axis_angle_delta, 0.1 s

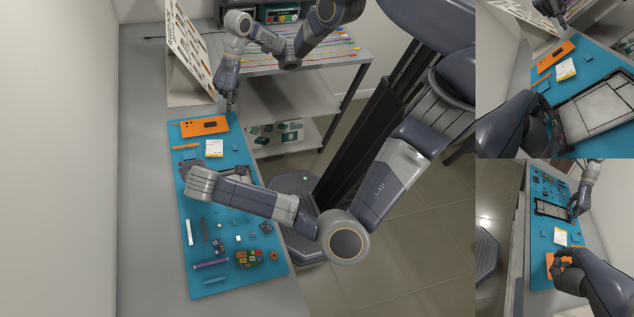R 374 -229 894, -11 -15 -98, 56 81 -19, 0, tips 33 78 94, 29 110 121, 5 40 64, -10 37 59, -22 38 55. L 532 55 822, -1 0 -100, -11 99 0, 4, tips 17 -33 106, 18 -59 108, 7 -43 68, -10 -41 61, -21 -40 55. Base. Camera 553 447 1518, -18 -55 -82, -97 24 5

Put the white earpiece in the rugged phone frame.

right position: 0.0 0.0 0.0; thumb: 0.0 0.0 0.0; index: 0.0 -0.1 0.0; middle: 0.0 -0.1 0.0; ring: 0.0 0.0 0.0; little: 0.0 0.0 0.1
left position: 0.0 0.0 -0.5; rotation: -0.15 -0.16 -0.98 2.1; gripper: 0.1; thumb: 0.0 -0.1 -0.1; index: 0.0 0.3 -0.1; middle: 0.0 0.0 0.0; ring: 0.0 0.0 0.0; little: 0.0 0.0 0.0
base: 0.0 0.0 0.0
